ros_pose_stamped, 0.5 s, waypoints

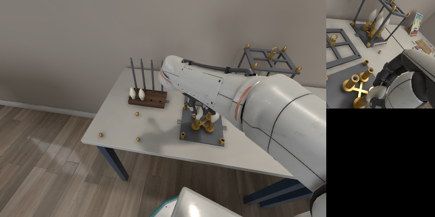R 462 232 978, 3 -3 -100, 70 -71 4, 23, tips 22 43 176, 34 88 178, 9 87 177, -14 61 79, -31 59 72. Base. Head 27 49. Camera 10 192 1487, 58 29 -76, 45 -89 0
pose: {position: {x: 0.4623, y: 0.2318, z: 0.9784}, orientation: {x: 0.925, y: 0.378, z: 0.008, w: 0.020}}
gripper: {position: 0.0233}
thumb: {thumb_x: 0.0223, thumb_y: 0.0426, thumb_z: 0.1763}
index: {index_x: 0.0336, index_y: 0.0879, index_z: 0.1784}
middle: {middle_x: 0.0089, middle_y: 0.0866, middle_z: 0.1773}
ring: {ring_x: -0.0142, ring_y: 0.0612, ring_z: 0.0792}
little: {little_x: -0.0314, little_y: 0.0592, little_z: 0.0721}
base: {forward: 0.0000, left: 0.0000, turn_left: 0.000}
head: {pan: 0.464, tilt: 0.861}

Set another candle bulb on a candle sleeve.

pose: {position: {x: 0.4628, y: 0.2326, z: 0.9770}, orientation: {x: 0.995, y: -0.097, z: -0.006, w: 0.022}}
gripper: {position: 0.0084}
thumb: {thumb_x: 0.0259, thumb_y: 0.0571, thumb_z: 0.1724}
index: {index_x: 0.0316, index_y: 0.0758, index_z: 0.1745}
middle: {middle_x: 0.0086, middle_y: 0.0816, middle_z: 0.1755}
ring: {ring_x: -0.0144, ring_y: 0.0616, ring_z: 0.0789}
little: {little_x: -0.0309, little_y: 0.0592, little_z: 0.0721}
